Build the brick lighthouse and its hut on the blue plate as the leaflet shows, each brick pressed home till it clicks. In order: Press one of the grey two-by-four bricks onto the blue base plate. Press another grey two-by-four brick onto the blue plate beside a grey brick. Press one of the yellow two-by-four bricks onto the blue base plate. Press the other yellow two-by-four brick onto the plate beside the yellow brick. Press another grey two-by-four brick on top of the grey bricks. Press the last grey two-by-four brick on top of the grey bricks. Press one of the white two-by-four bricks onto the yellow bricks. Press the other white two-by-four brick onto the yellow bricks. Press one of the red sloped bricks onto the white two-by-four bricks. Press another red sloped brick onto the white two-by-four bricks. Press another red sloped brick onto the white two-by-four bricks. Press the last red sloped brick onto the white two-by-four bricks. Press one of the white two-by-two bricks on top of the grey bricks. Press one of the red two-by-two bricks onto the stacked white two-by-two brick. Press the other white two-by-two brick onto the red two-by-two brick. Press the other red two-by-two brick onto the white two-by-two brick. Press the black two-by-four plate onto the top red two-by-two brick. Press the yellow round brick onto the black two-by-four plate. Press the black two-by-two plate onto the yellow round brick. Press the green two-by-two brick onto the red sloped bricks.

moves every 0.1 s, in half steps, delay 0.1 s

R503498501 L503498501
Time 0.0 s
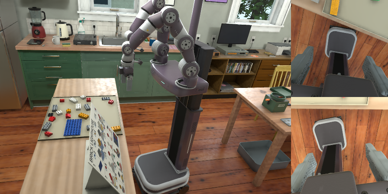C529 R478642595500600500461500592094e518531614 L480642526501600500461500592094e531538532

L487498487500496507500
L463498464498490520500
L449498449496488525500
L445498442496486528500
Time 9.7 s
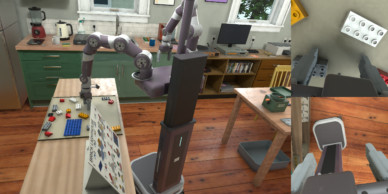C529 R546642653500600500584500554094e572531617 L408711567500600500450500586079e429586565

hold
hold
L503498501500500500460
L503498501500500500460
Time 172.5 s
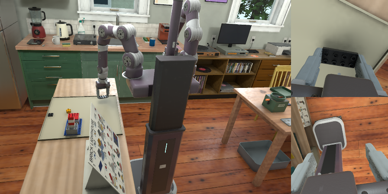C529 R556642638500600500596500528094e572532596 L431702591499600500589500546063e441576585

L469454407499460498500
L470458406500460500500
L471458403498460501500
Re500498500 L473460402497460499500e510472427
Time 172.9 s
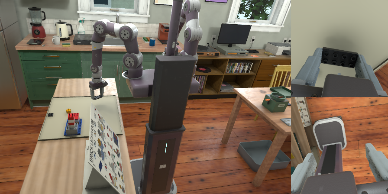C529 R556642638500600500596500528094e572532596 L425693572500600501572499570063e439567568

L473462402499460498500
L470462402498462501500
L470462402497460499500
L470464402497460499500
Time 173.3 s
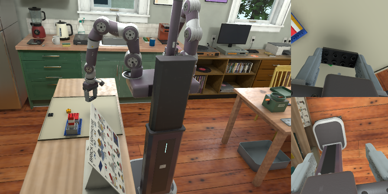C529 R556642638500600500596500528094e572531596 L419685552500600501549499587063e442561553

L469466400497460499500
L469468400497460499500
L469470400498460501500
L469472400498460501500
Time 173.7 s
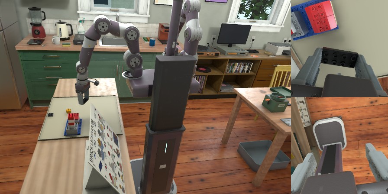C529 R556642638500600500596500528094e572531596 L412678532500600501522499598063e443558541

L469476400497460499500
L470484402497462499500
L472492410498466501500
L478506432498476501500
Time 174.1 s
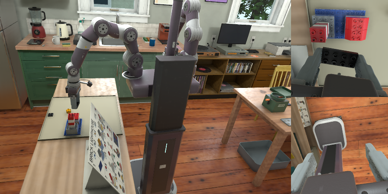C529 R556642638500600500596500528094e572531596 L406673511500600501493499600063e442559531

L488516456498486501500
L495512480
hold
hold
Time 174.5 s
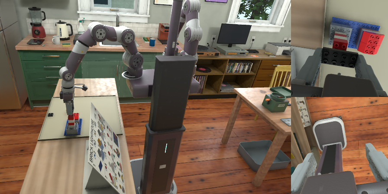C529 R556641638500600500596500528094e572531596 L402675500500600500481500598063e440564525

hold
hold
hold
L501498502
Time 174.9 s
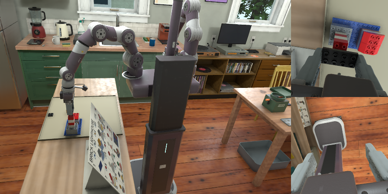C529 R556642638500600500596500528094e572531596 L402675500499600500481500598063e440564525

L502498503
L502498503
hold
hold
L500512500
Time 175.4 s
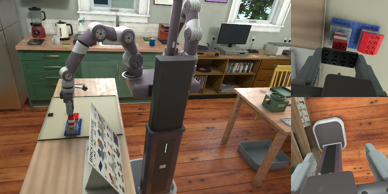C529 R556642638500600500596500528094e572531596 L402675501499600500481500598063e440564525

L500524500500498500500
L501526502
L501522502
L501516502
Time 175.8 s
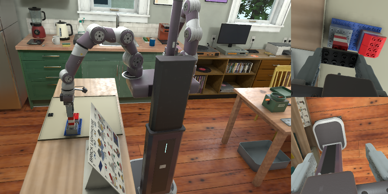C529 R556641638500600500596500528094e572531596 L402680501500600500480500598063e438567524

L503510501
L501504502
hold
L500500500
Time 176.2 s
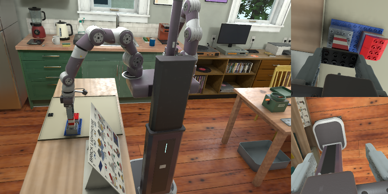C529 R556642638500600500596500528094e572531596 L402682501500600500480500598063e437568523

L502502499
L502506499
L503512501
L501518502
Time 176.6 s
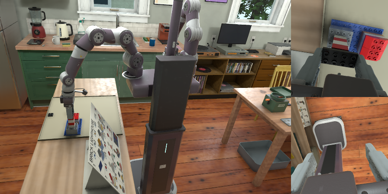C529 R556642638500600500596500528094e572531596 L402682501499600500481500598063e437569523

L501524502
L501528502501500497500
L501530502
hold
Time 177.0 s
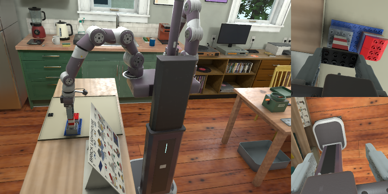C529 R557642638499600500596500528094e572531596 L402682501499600500481500598063e437569523

hold
L503520501
L503512501
L503504501
L503496501
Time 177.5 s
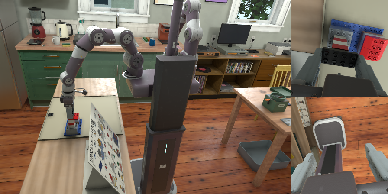C529 R556642638500600500596500528094e572532596 L402682501499600500481500598063e437569523

L503492501
L501490502
hold
hold
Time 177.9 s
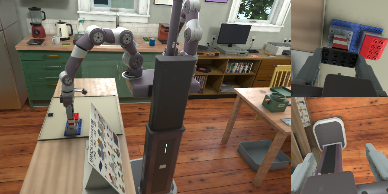C529 R556641638500600500596500528094e572531596 L402681500500600500481500598063e437568523

L503498501
hold
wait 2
L504498502
L504498502
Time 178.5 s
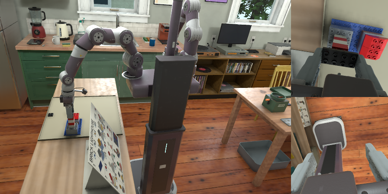C529 R556641638500600500596500528094e572531596 L402681500500600500481500598063e437568523

hold
hold
L502502499
L502504499
L502504499
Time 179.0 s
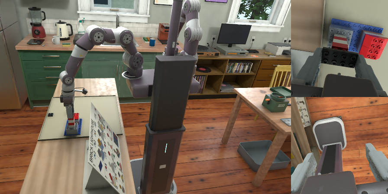C529 R556641638500600500596500528094e572531596 L402681501500600500481500598063e437568523

L503504501
L504502502
L505500504500502500500
L502500503
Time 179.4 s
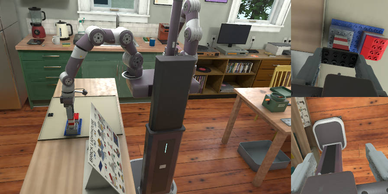C529 R556641638500600500596500528094e572531596 L402682500500600500481500598063e437569523

L499500503
L501504502
L503510501
L503516501
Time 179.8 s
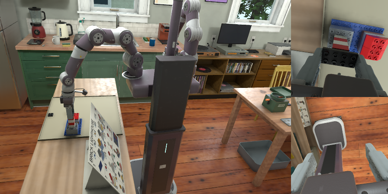C529 R556641638500600500596500528094e572531596 L402683500500600500481500598063e437569523

L503520501
L503520501
L503522501
hold
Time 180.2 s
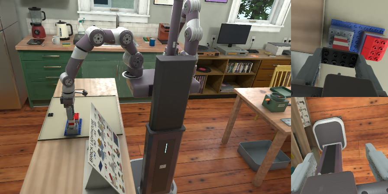C529 R557642638500600500596500528094e572531596 L402683500500600500481500598063e436570523

hold
L503510501
L503500501500500500514
L503498501
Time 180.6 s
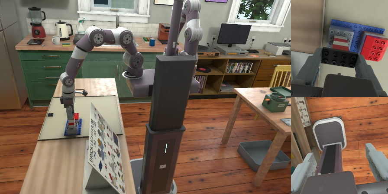C529 R556642638500600500596500528094e572531596 L402683500500600500481500598063e437570523

hold
L504496502
L502492503
L500480504
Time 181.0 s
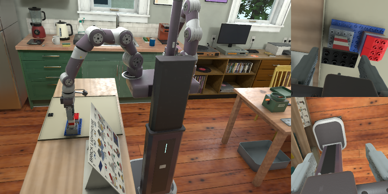C529 R556641638500600500596500528094e572531596 L402683500500600500481500598077e437569523

L495466512
L486462536
L476466565
L467482587502502499500
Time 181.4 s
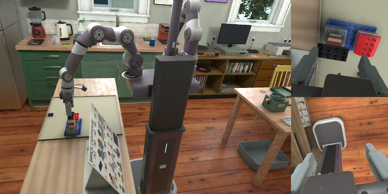C529 R556641638500600500596500528094e572531596 L400677505500600500481500598077e438565526

L463498594
L462516597
L461526595501502502470
L462536592
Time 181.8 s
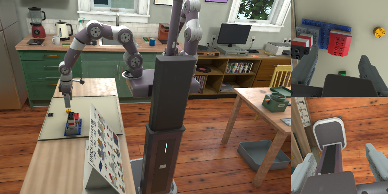C529 R556642638500600500596500528094e572531596 L392678525500600500482501598074e434564537

L465546590501502502500
L468556584
L470566576503502501500
L475574564503504501500
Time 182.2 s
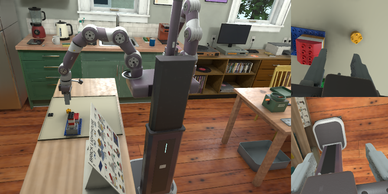C529 R556642638500600500596500528094e572531596 L384688543500600499483501599047e426572547

L482576548
L490564527
L497546511
L501522502
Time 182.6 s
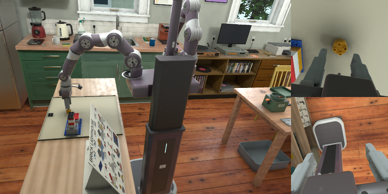C529 R556642638500600500596500528094e572531596 L380703551501600500485500599047e419585553

hold
hold
hold
hold
hold
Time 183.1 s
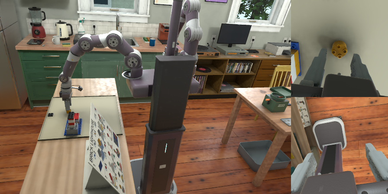C529 R556642638500600500596500528094e572531596 L380704551500600500485500599047e418588553

hold
L502498499
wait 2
L499510498
L497520499
L497526499
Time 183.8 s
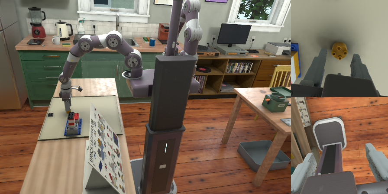C529 R556642638500600500596500528094e572531596 L380706551500600500485500599047e418589553

L500526500
L502522499
L503514501
hold
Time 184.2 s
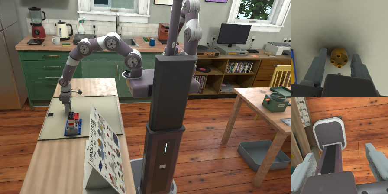C529 R556642638500600500596500528094e572531596 L380712551500600500485500599047e417594553

L502500499
L502498499498500501460
L502498499500500500460
L503498501500500500465
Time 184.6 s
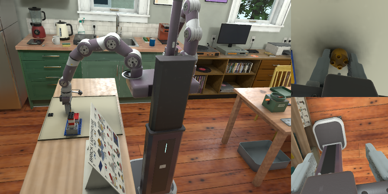C529 R556642638500600500596500528094e572531596 L380712551500600500485500599031e416595553

hold
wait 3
L500498500
hold
L502498499
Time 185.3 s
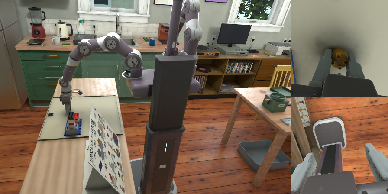C529 R556642638500600500596500528094e572531596 L380712551500600500485500599030e416595553

hold
L502488499
L502472499
L507448489500494500500
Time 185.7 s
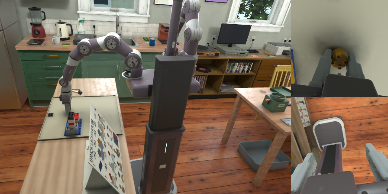C529 R556642638500600500596500528094e572531596 L380711551500600500485500599030e416594553

L518428471500486500500
L524418451500480500500
L530420436501476497500
L534426427501474497500
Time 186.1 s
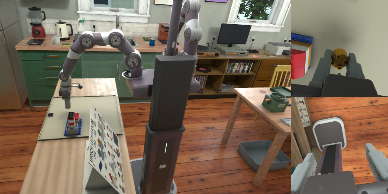C529 R556642638500600500596500528094e572531596 L383696544499600500475500597030e421582549

L536432423499474498500
L539436417499472498500
L540438414499472498500
L542442413499474498500
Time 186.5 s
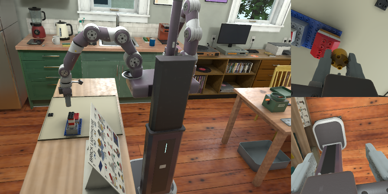C529 R556642638500600500596500528094e572531596 L390682527499600501456499590030e429569540

L541448411499474498500
L541456411499474498500
L540466414499476498500
L534484431499482498500
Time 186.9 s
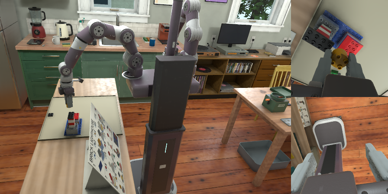C529 R556642638500600500596500528094e572531596 L398672509500600501440499580030e437562531

L522502455497490499500
L511510475
L505506492500498500500
hold
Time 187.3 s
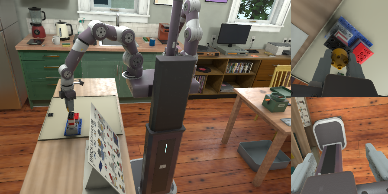C529 R556641638500600500596500528094e572531596 L402673500500600500435500576030e440562525

hold
hold
hold
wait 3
L504510502
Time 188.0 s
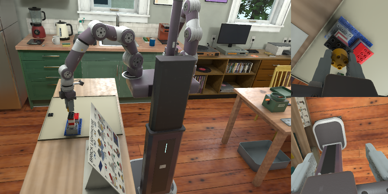C529 R556641638500600500596500528094e572531596 L402673500500600500434500576030e440562525

L504522502
L504526502
L503522501
L503516501498500501500
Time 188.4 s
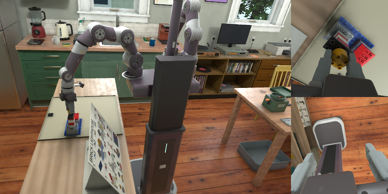C529 R556641638500600500596500528094e572531596 L402676501500600501434500576030e439564524

L503510501
L502504503
L499500503
L500500500
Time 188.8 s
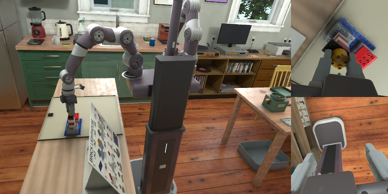C529 R556641638500600500596500528094e572531596 L402679501500600500434500576030e438566524

L502500499
L503506501
L503510501
L504516502
